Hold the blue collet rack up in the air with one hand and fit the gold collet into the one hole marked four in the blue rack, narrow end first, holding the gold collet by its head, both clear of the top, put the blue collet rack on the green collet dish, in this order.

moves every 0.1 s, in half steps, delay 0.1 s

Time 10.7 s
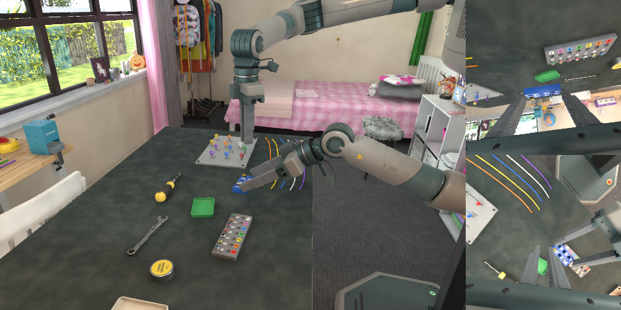C525 R509590459501600500536499407017e561507524 L508608441423556531463500407079e635591385

R488548458
R492526473
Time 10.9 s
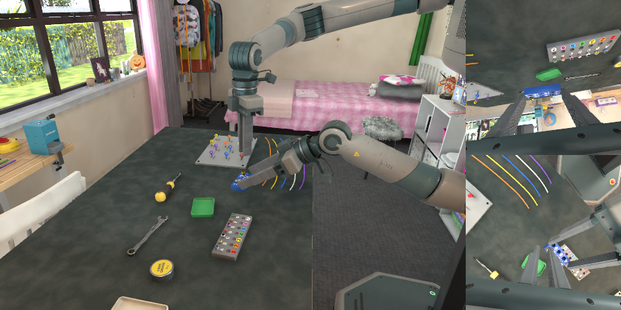C525 R508596454501600500539500408017e560511519 L508607442423556531463500407079e635591386

hold
R499502497
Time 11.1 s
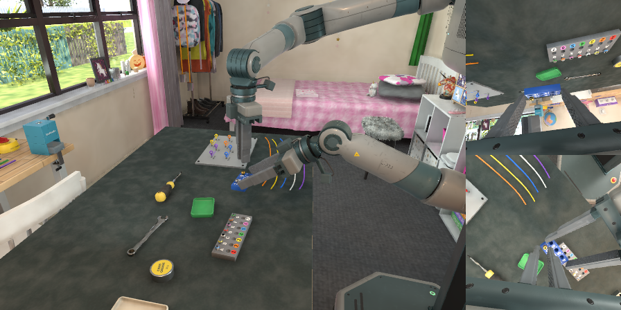C525 R507599451500600500539500408017e560512515 L508607442423556531463500407079e635591386

hold
hold
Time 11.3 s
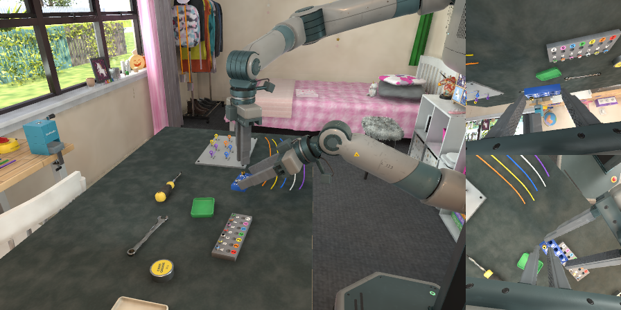C525 R507600451500600500539500408017e560512515 L508607442423556531463500407079e634591386

R503498499
hold
hold
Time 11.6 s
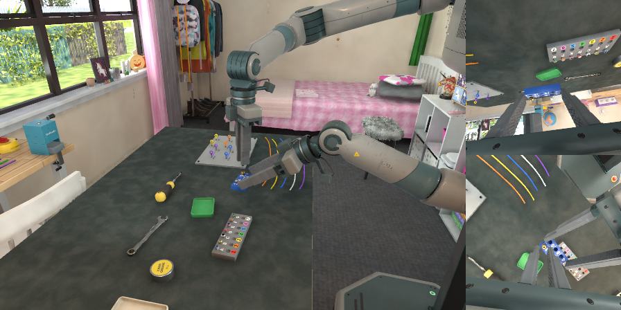C525 R507600451500600500539500408017e560512515 L508607442423556531463500407079e634591386

R504496501
hold
hold
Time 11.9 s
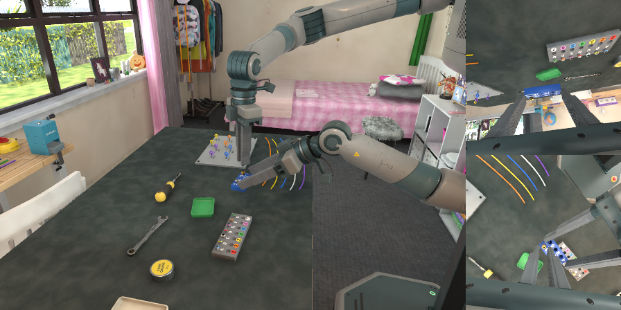C525 R507600451500600500539500408017e560512515 L508607442423556531463500407079e634591386

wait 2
R503506499
R503516499
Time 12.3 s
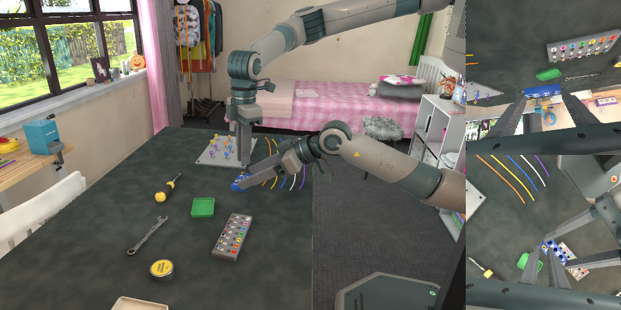C525 R507600451500600500539500408017e560512515 L508607442423556531463500407079e634591386

R503526499
R503528499501500498500
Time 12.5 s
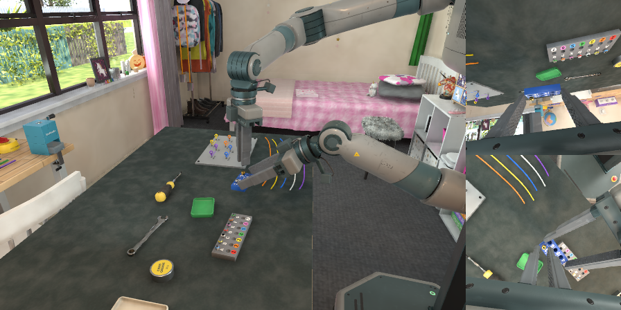C525 R507601451500600500539500408017e560513515 L508607442423556531463500407079e634591386

R503528499
R503526499
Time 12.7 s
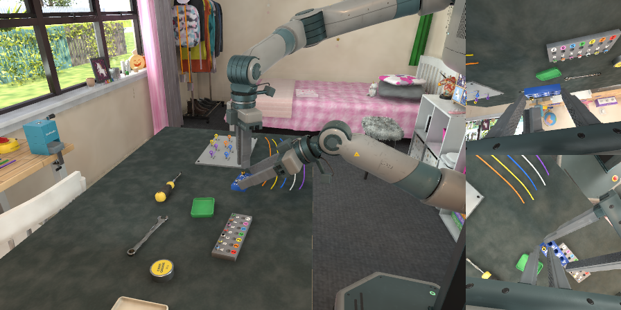C525 R507603451500600500539500408017e560515514 L508607442423556531463500407079e634591386

R503522499
R503516499
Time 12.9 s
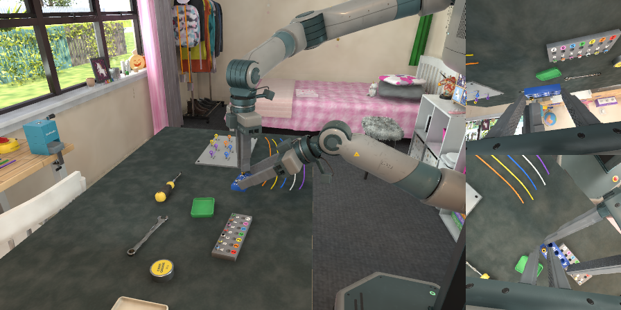C525 R507606451501600500539500408017e560516513 L508607442423556531463500407079e634591386

hold
hold
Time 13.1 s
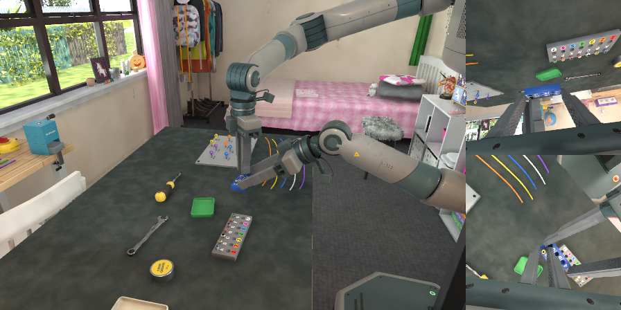C525 R507607451501600500539500408017e561517512 L508607442423556531463500407079e634591386

hold
R502498501499500502483
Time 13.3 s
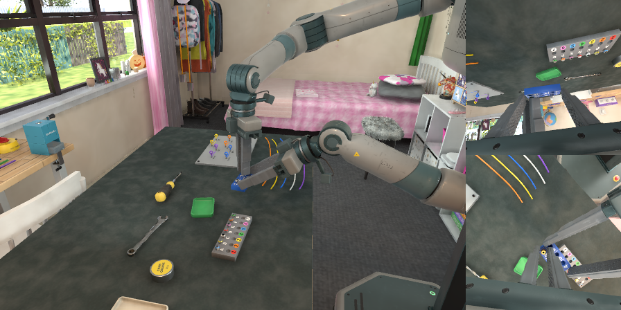C525 R507608451501600500539500408017e561517512 L508607442423556531463500407079e634591386

hold
hold
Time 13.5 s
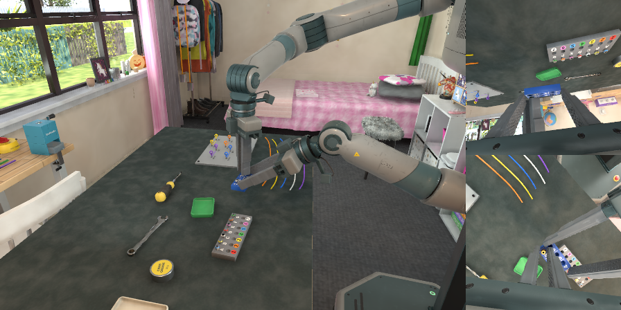C525 R507608450501600500539500408010e561517512 L508607442423556531463500407079e634591386

R502498501500500500500
hold
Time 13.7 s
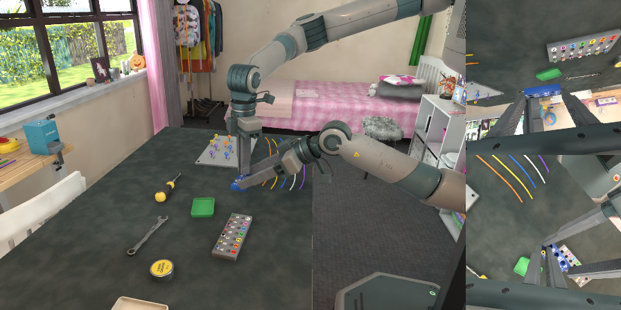C525 R507608451500600500539500408010e561517512 L508607442423556531463500407079e634591386

hold
R502492501
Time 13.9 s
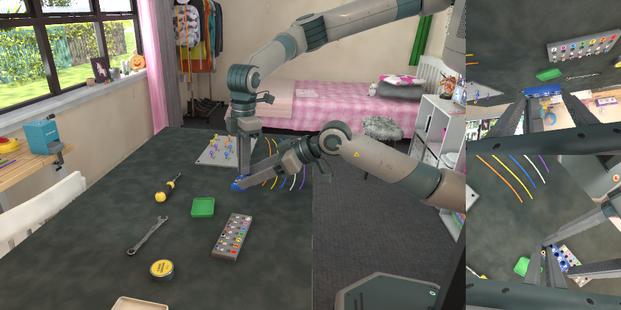C525 R507608451501600500539500408010e561518512 L508607442423556531463500407079e634591386

R502484501
R502476501
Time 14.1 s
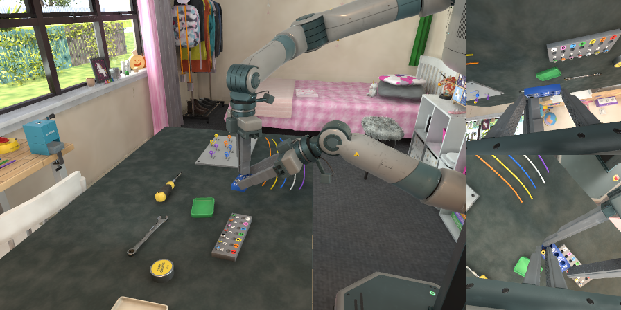C525 R507608451501600500539500408010e561517512 L508607442423556531463500407079e634591386

R501470498500498500500
R502472489500492500500
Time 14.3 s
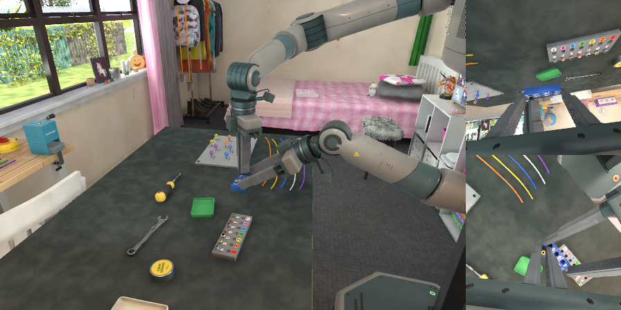C525 R507606451500600500539500408010e561517513 L508607442423556531463500407079e634591386

R503476478500484500500
R503484463500474500500
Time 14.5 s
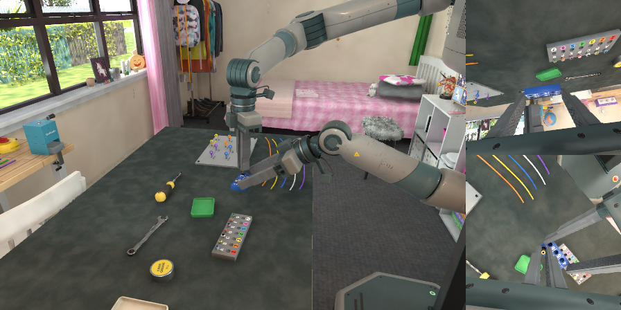C525 R507604450500600500541500409010e560515513 L508607442423556531463500407079e634591386

R503492456500468500500e491492460
R502496458500468500500e491494457
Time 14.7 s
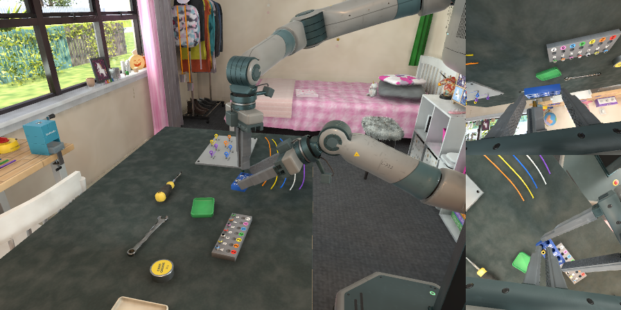C525 R507603448500600500546500411010e560515511 L508607442423556531463500407079e634591386

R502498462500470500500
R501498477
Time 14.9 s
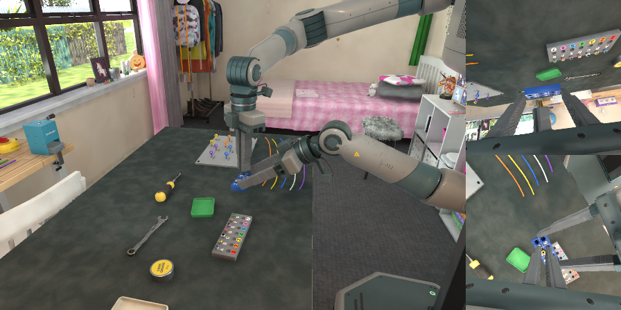C525 R507602444501600500555500416010e559514508 L508607442423556531463500407079e635591386

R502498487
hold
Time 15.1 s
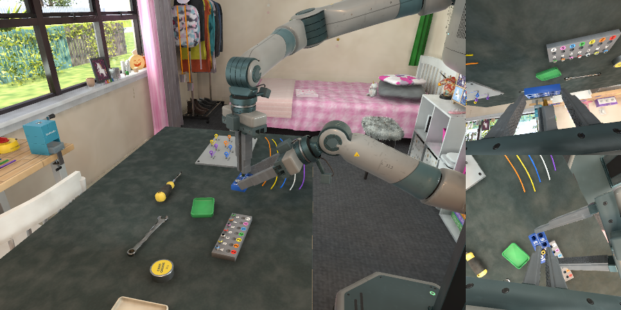C525 R507602441501600500560500420010e559514505 L508607442423556531463500407079e635591386

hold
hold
